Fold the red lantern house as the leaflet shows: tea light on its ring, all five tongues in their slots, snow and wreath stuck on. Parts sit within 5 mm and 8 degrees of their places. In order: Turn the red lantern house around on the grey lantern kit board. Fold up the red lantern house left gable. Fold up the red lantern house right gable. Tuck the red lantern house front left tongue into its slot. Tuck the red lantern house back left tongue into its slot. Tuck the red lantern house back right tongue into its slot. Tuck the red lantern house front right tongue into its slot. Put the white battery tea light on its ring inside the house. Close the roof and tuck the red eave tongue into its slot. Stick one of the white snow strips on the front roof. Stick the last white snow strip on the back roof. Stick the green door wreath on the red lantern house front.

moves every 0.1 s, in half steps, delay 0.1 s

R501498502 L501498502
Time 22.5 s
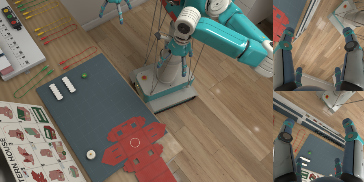C562 R483690457500600500541500409126t500427623i572500623m500572623r428500623e469646528 L546685388501600500460500592126t500573623i573500623m500427623r427500623e613645362

B500500504
B500500513
B500500527
R506496498 L507496500 B500501540
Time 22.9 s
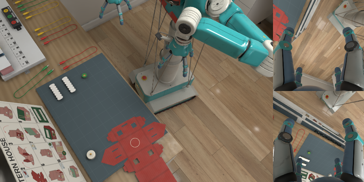C562 R483690455500600500543500410126t500427623i572500623m500572623r428500623e469646527 L548685387501600500458500591126t500573623i573500623m500427623r427500623e614645363

B500502551
B500503560
B501505568
R502498499 L502498499 B501507573
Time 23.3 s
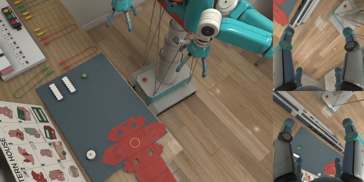C562 R493690441500600500559500419126t500427623i572500623m500572623r428500623e466646507 L570685386501600500442500581126t500573623i573500623m500427623r427500623e640644375

B500509574
B500512573
B500514573
B500517568
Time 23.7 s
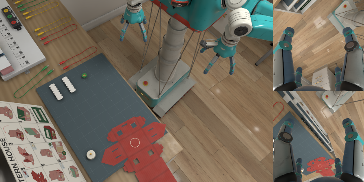C562 R506690427500600500573500432126t500427623i572500623m500572623r428500623e466646490 L592685388501600500427500568126t500573623i573500623m500427623r427500623e660644389

B500519561
B501521554
B501523544
B502524532
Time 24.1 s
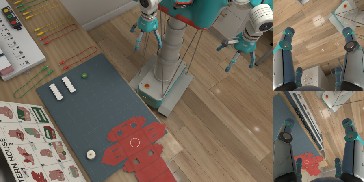C562 R519690418500600500584500446126t500427623i572500623m500572623r428500623e469646471 L610685394501600500416500555126t500573623i573500623m500427623r427500623e678644408

B503525525
L501498502 B506526510
R497498499 B514527500
L499498498 B528527490
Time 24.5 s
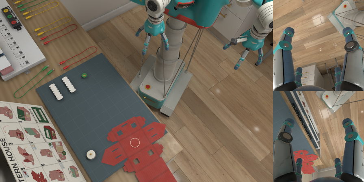C562 R525690414500600500588500452126t500427623i572500623m500572623r428500623e471646463 L618685397501600500413500548126t500573623i573500623m500427623r427500623e685644417

B542526481
B552525479
R495500496 B559524478
L499498503 B562523477
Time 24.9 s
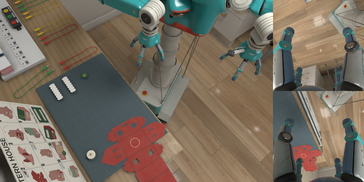C562 R516690394500600500588500453126t500427623i572500623m500572623r428500623e462646442 L609685379501600500412500547126t500573623i573500623m500427623r427500623e677644400

B559522477
B552522477
L502496503 B542521477
B528521476
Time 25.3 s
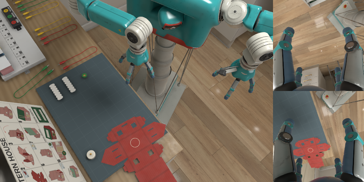C562 R507690377500600501588500453126t500427623i572500623m500572623r428500623e454646427 L600686362501600501412500547126t500573623i573500623m500427623r427500623e669645385

hold
hold
hold
hold
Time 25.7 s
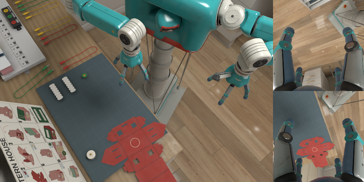C562 R502690377500600500587500450126t500427623i572500623m500572623r428500623e450646426 L594685357501600500414501551126t500573623i573500623m500427623r427500623e663645375

L503498501
hold
hold
hold
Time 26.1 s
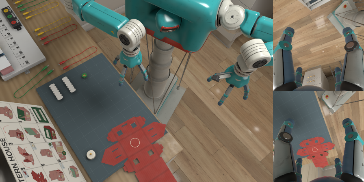C562 R502690376500600500586500450126t500427623i572500623m500572623r428500623e450646426 L594685357501600500414501551126t500573623i573500623m500427623r427500623e662645375

hold
hold
R481516493498496494500 Lt500493500i493500500m500507500r507500500 B500500500
R460536483497492488500 Lt500488500i488500500m500512500r512500500
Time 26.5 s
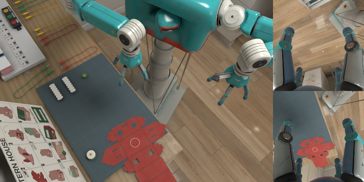C562 R501690376500600500587500450126t500427623i572500623m500572623r428500623e450646426 L594685357501600500414500551126t500573623i573500623m500427623r427500623e662645375

R442554478494488480500 Lt500489500i488500500m500511500r511500500
R427564467492486477500 Lt500491500i489500500m500511500r511500500
R420574462492484477500 Lt500494500i489500500m500511500r511500500
R423570467492484477500 Lt500495500i489500500m500511500r511500500
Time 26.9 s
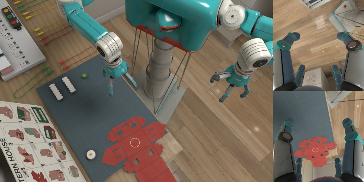C562 R486705369518598496590482460126t500427623i572500623m500572623r428500623e438660432 L594685357501600500414500551101t500558624i556500624m500444624r444500624e663645375

R424568469489484476500 Lt500495500i490500500m500510500r510500500
R423570467489484476500 Lt500494500i496500500m500504500r504500500
R424572464487484477500 Lt500493500i496500500m500504500r504500500
R427570467487486477500 Lt500500499i496500500m500504500r504500500
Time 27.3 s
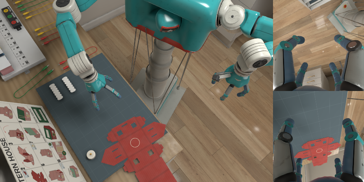C562 R472718362533594493589466471126t500427623i572500623m500572623r428500623e434670435 L594685357501600500414500551087t500552624i548500624m500451624r451500624e662645375

R442556474488488482500 Lt500490500i479500497m500521497r521500497
R459538482491492487500 Lt500497500i499500500m500501500r501500500
R479518490496496493500 Lt500496500i498500500m500502500r502500500
R493504497 Lt500501500i510500501m500491501r491500501
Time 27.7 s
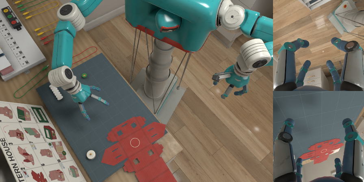C562 R461730356546588490586453480126t500427623i572500623m500572623r428500623e437678435 L594685357501600500414500551071t500546623i539500623m500461623r461500623e662645375

Li506500500
hold
hold
hold
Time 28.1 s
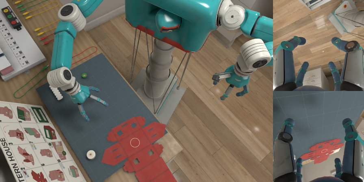C562 R461730356546588490586453480126t500427623i572500623m500572623r428500623e438679434 L594685357501600500414500551078t500546623i546500623m500455624r455500624e662645375

R501496502 L501496502
R502494503 L502496503
hold
hold
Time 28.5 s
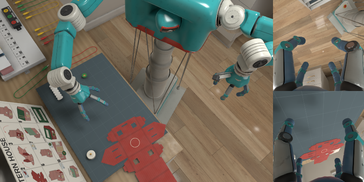C562 R461730356546588490586453480126t500427623i572500623m500572623r428500623e437679434 L594685357501600500414500551078t500546623i546500623m500454624r454500624e663644375

hold
hold
L496498505504498502500
L488502508509496506500
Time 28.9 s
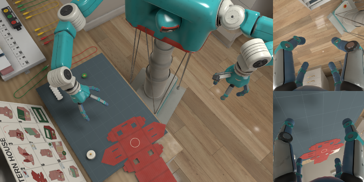C562 R461730356546588490586453480126t500427623i572500623m500572623r428500623e437679435 L594685357501600501414500551078t500546623i546500623m500454624r454500624e663644375

L479506512514496510500
L469510518520492513500
L459510522527490516500e488516482
L451510528534486518500e488516482
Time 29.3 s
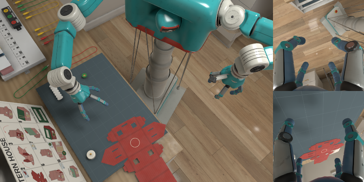C562 R461730356546588490586453480126t500427623i572500623m500572623r428500623e437679435 L587687361491598516412485545078t500546623i546500623m500454624r454500624e661648372

L442506531542482520500e482520476
L434502534549480520500e478528471
L425498535555476521500e472534468
L418492535561472520500e469540468
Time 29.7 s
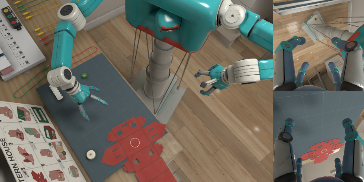C562 R461729356546588490586453480126t500427623i572500623m500572623r428500623e437679435 L575688367475588541411463525078t500546623i546500623m500454624r454500624e657651367

L413484531568468515500e461538466
Re500502500 L407476523574464511500e458538466
L400472516583462505500e451542465
L395472505588460499500e447544468
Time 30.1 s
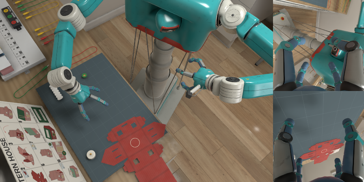C562 R461730356546588490586453480126t500427623i572500623m500572623r428500623e437679435 L554684374454554570414453480078t500546623i546500623m500454624r454500624e649660360

L391476491590460491500e441544469
L385484478593460481500e435542471
L380500467597460472500e426538472
L376518458597460465500e425538478
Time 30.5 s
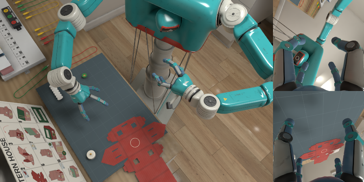C562 R461730356546588490586453480126t500427623i572500623m500572623r428500623e437678435 L530679371434508575425492435078t500546623i546500623m500454624r454500624e636669353

L376534450595460459500e423534482
L381552447593460455500e423526486
L387566445589460450500e423516489
L396574444583460447500e425508492
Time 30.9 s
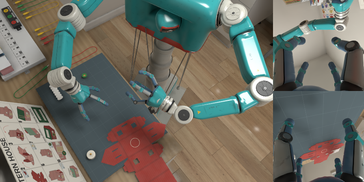C562 R461730356546588490586453480126t500427623i572500623m500572623r428500623e437679435 L500690357412488546459568439078t500546623i546500623m500454624r454500624e615676348

L407578444574460449500e430502496
L422576444568460450500e434494498
L437570445562458449500e441482498
L452564446556458451500e447474499
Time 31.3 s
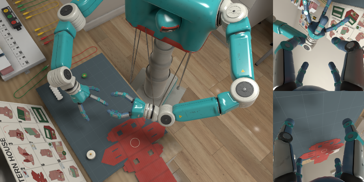C562 R461729356546588490586453480126t500427623i572500623m500572623r428500623e437679435 L483705346402504519499596474078t500546623i546500623m500454624r454500624e603676347

L466558446552458451500e448468501
L477556448550456452500e447464504
L490556452548454449500e447464504
L503560457548454446500e448466508
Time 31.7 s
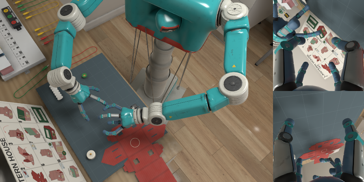C562 R461729356546588490586453480126t500427623i572500623m500572623r428500623e437679435 L477722332409542494539589523078t500546623i546500623m500454624r454500624e589667348

L516560463546452446500e447470511
L526554471540452445500e449472514
L533546481534454446500e449474517
L539536491528458452500e455480515
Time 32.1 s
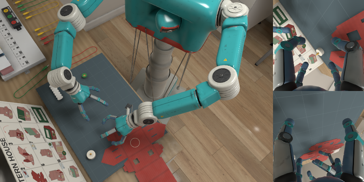C562 R461730356546588490586453480126t500427623i572500623m500572623r428500623e437679435 L482735325437576485554557562078t500546623i546500623m500454624r454500624e578661350

L541528497523460456500e458486516
Re498494501 L542518501520462458500e462488515
L541512504518466462500e465490516
L539506508516470466500
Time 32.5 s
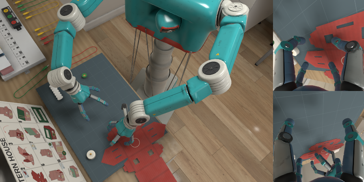C562 R461729356546588490586453480126t500427623i572500623m500572623r428500623e437678435 L492740325468594485546529584078t500546623i546500623m500454624r454500624e571658354

R501498502 L535502510512472468500
L531496511510474472500
L528492510508476476500
L525492512507480478500
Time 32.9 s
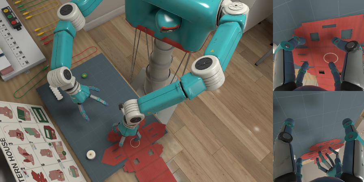C562 R461730356546588490586453480126t500427623i572500623m500572623r428500623e437678434 L498741326488599489535515593078t500546623i546500623m500454624r454500624e567658356

L519490511505484482500
L516490509503488486500
L513492508502490489500
L509494506503492493500
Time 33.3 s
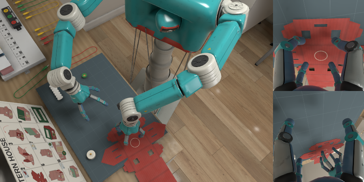C562 R461730356546588490586453480126t500427623i572500623m500572623r428500623e437678434 L503740328502600491526508596078t500546623i546500623m500454624r454500624e563657357

L505494504502496496500
hold
hold
L501516502498502501500
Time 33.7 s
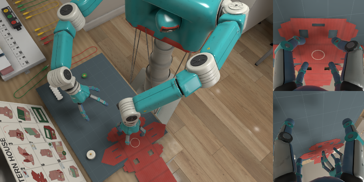C562 R461730356546588490586453480126t500427623i572500623m500572623r428500623e437678434 L503739329505600493523506597078t500546623i546500623m500454624r454500624e563657358

L500534500498504501500
L500536500
L500524500e490514507
L501514502e492506506
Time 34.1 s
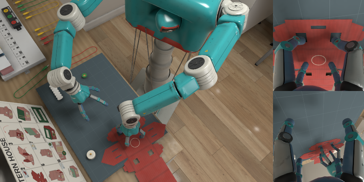C562 R461730356546588490586453480126t500427623i572500623m500572623r428500623e437678434 L503746328504600492525506597078t500546623i546500623m500454624r454500624e561662359

L501506502e498508501
Le502506499
hold
L501502502
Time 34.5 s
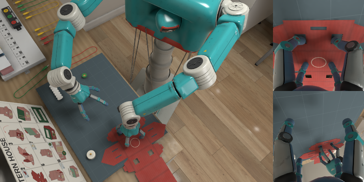C562 R461730356546588490586453480126t500427623i572500623m500572623r428500623e437678434 L503747328504600492524506597078t500546623i546500623m500454624r454500624e561662359

hold
L502502503
L508502509499494498500
L515502519499490498500
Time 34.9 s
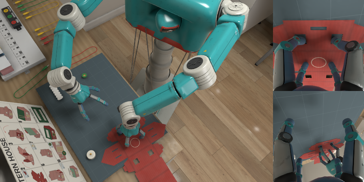C562 R461730356546588490586453480126t500427623i572500623m500572623r428500623e437678434 L503747329504600493524506597078t500546623i546500623m500454624r454500624e561662359

L523504545499486498500t500501500
L524504573500488500500t500502500
L511506593500500500500t500504500
L493506598501516497500
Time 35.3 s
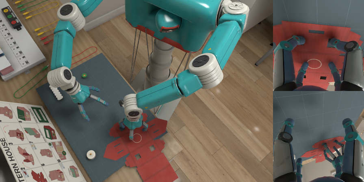C562 R461730356546588490586453480126t500427623i572500623m500572623r428500623e437678434 L507747339504600492516507599075t500542623i547500623m500454624r454500624e564657357

L477508592501526497500t500507500
L470510582502532499500
L470510578502534499500t500508501
L470510575499536498500t500508501i504500501
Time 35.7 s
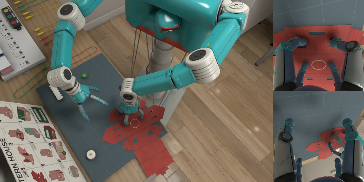C562 R461730356546588490586453480126t500427623i572500623m500572623r428500623e437678434 L502747355503600492534506594074t500542622i544500623m500454624r454500624e561653359

L472510574499536498500t500510501
L475510571500536500500t500510501i506500501
L479510569500536500500t500510501i508500501
L481508565499534498500t500510501i509500501
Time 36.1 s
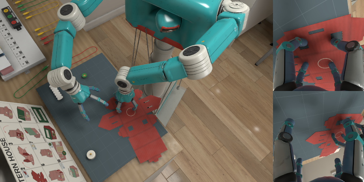C562 R461730356546588490586453480126t500427623i572500623m500572623r428500623e437678434 L496747368501600491557507582076t500544622i542500623m500454624r454500624e555653363

L483508564499534498500t500510501i509500501
L487508559500534500500t500510501
L493508550500534500500i507500501
L496508541498536501500t500501500i498500500m500505499r505500499
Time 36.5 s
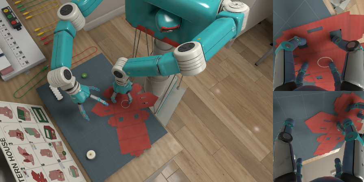C562 R461730356546588490586453480126t500427623i572500623m500572623r428500623e437678434 L492747378499600492575506566081t500549623i545500623m500454624r454500624e551654367

L500508533498536501500t500493499i489500498m500512498r512500498
L502506528500534500500t500487498i481500496m500520496r520500496
L503504519500534500500t500487499i486500498m500514498r514500498
L502504511498534501500t500492500i494500500m500505500r505500500
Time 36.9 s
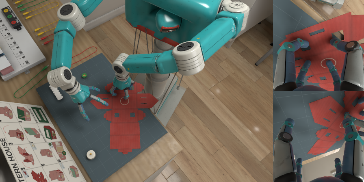C562 R461730356546588490586453480126t500427623i572500623m500572623r428500623e437678434 L492747383497600492589506545061t500543622i537500622m500468621r468500621e550654368

L507504503498534501500t500500501i500500501m500492502r492500502
L511504495498534501500
L513504491498536501500
L512504489498534501500
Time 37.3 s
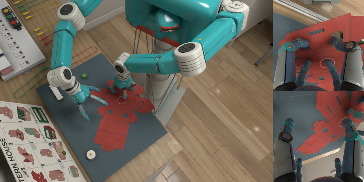C562 R461730356546588490586453480126t500427623i572500623m500572623r428500623e437678434 L492747384495600493597506522064t500542623i538500623m500464623r464500623e551654367

L512504489498526501500
L509502492498518501500
L506502494498512501500
hold
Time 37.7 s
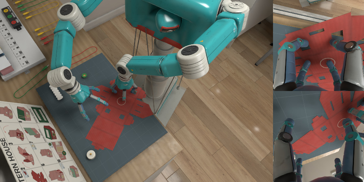C562 R461730356546588490586453480126t500427623i572500623m500572623r428500623e437678434 L494747383494600494600506505066t500542623i538500623m500463623r463500623e554655365

hold
Lt500504500i507500500m500492500r492500500
hold
L503504501498506501500
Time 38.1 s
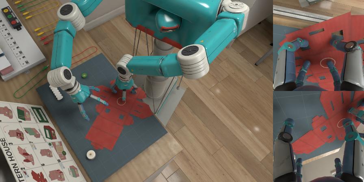C562 R461730356546588490586453480126t500427623i572500623m500572623r428500623e437678434 L494747383494600494600506504070t500542623i539500623m500459623r459500623e554655364

L502502503498512501500
L503502505500516500500
L502502506500516500500
L502502503
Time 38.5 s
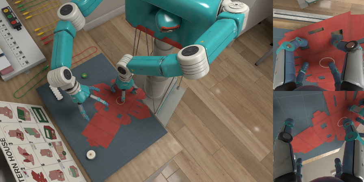C562 R461730356546588490586453480126t500427623i572500623m500572623r428500623e437678434 L494747383493600495600506496075t500544623i541500623m500455623r455500623e554655364

L503502501498504501500
R509500499 L503494501
R518504495 L504484499
R528508491 L513466498499502503500
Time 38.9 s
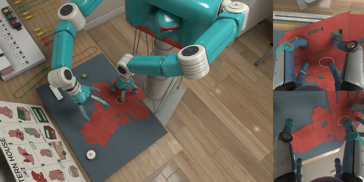C562 R462730356546588490586453480126t500427623i572500623m500572623r428500623e437678434 L494746383493600495600506493077t500545623i543500623m500455623r455500623e554655364

R534510490 L528454498502506506500i502500500m500499500r499500500e533458481
R538512489 L549454494508514519500
R536512488 L570462490512522533500
R536512488 L589470486515526541500i501500500
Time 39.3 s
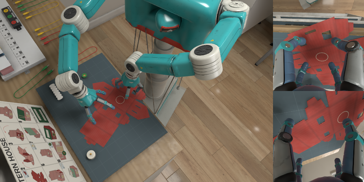C562 R469733354546588490586453481126t500427623i572500623m500572623r428500623e441679432 L501738382483599499598517486078t500546623i545500623m500454623r454500623e562647359

R536510488 L593476489515528541500
R528508491 L578482494510522534500
R520506494 L555486497507516524500
R509502499 L531492499503508512500
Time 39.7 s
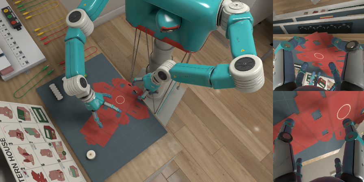C562 R475735351546588490586453481126t500427623i572500623m500572623r428500623e446681429 L518734381458590513586544473078t500546623i546500623m500454623r454500623e592646348

hold
hold
hold
Lm500500501r500500501
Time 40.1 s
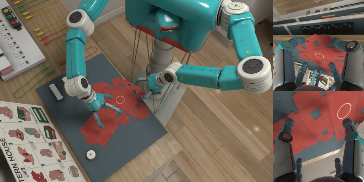C562 R476736351546588490586453481126t500427623i572500623m500572623r428500623e447681429 L520733381455588515584547471078t500546623i546500623m500454623r454500623e599646348

L501498502t500490503i496500502m500502503r502500503
Lt500471504i488500506m500513506r513500506e494496502
Lt500453499i478500507m500520507r520500507
Lt500443486i476500505m500525505r525500505
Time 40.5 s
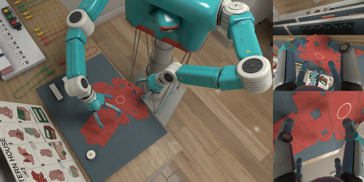C562 R476736351546588490586453480126t500427623i572500623m500572623r428500623e447681429 L520733381456588514584547471057t500529627i541500627m500459627r459500627e599646348

Lt500457484i482500502m500518502r518500502
Lt500476487
Lt500492495m500504500
Lt500499499i494500497m500508497r506500497
